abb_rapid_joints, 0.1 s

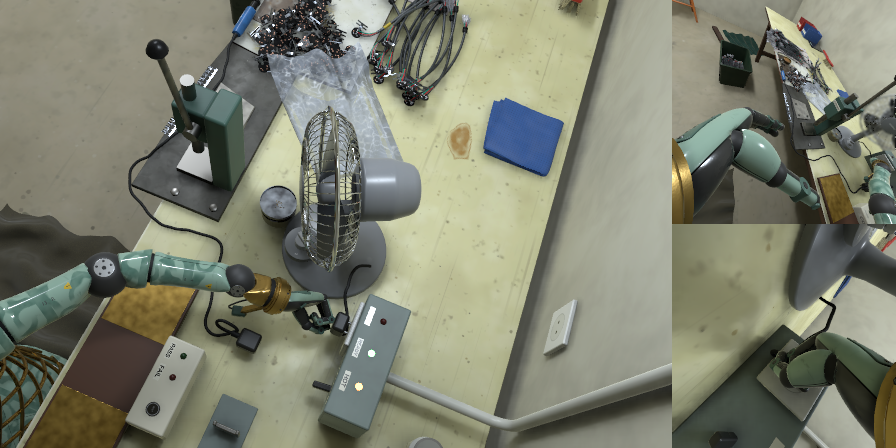R joints 82 25 -80 46 60 -18 -53, 355 -664 60, -49 -79 -36, 87 -44 -22, 0, tips 29 54 86, 17 35 53, 4 32 50. L joints 124 51 90 94 128 58 -96, 408 59 310, -20 -92 -35, -90 3 43, 81, tips 13 10 103, 18 -89 104, 3 -89 105. Torso joints 535. Camera 47 -669 1189, 42 6 -91, 37 -92 11
T_ROB_R: MoveAbsJ [82.1,24.8,-79.6,46.3,59.6,-17.6,-53.3], vmax, fine, tool0;
T_ROB_R: g_MoveTo 0.0;
T_ROB_R: Set_thumb [28.9,54.4,85.6];
T_ROB_R: Set_index [17.5,35.1,53.4];
T_ROB_R: Set_middle [4.3,32.4,50.5];
T_ROB_L: MoveAbsJ [123.6,50.8,90.2,94.2,128.3,58.4,-96.2], vmax, fine, tool0;
T_ROB_L: g_MoveTo 80.6;
T_ROB_L: Set_thumb [12.7,10.3,103.3];
T_ROB_L: Set_index [17.8,-89.0,104.3];
T_ROB_L: Set_middle [3.4,-89.5,105.3];
Set_torso [534.6];

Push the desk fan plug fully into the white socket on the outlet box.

T_ROB_R: MoveAbsJ [79.7,29.4,-81.8,39.4,59.1,-20.3,-48.9], vmax, fine, tool0;
T_ROB_R: Set_thumb [29.2,54.6,85.7];
T_ROB_R: Set_index [17.6,35.1,53.3];
T_ROB_R: Set_middle [4.3,34.9,54.9];
T_ROB_L: MoveAbsJ [124.0,49.8,90.0,94.3,127.8,57.9,-95.3], vmax, fine, tool0;
